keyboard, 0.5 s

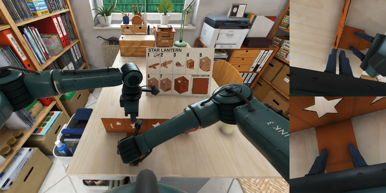R -41 534 287, 1 86 51, 100 1 -2, 50. L -48 419 352, -2 100 1, 0 1 -100, 8. Base. Camera 551, 0 65 76, 100 0 0

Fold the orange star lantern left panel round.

R> x1 L> a66 r1 w10 i1 j10
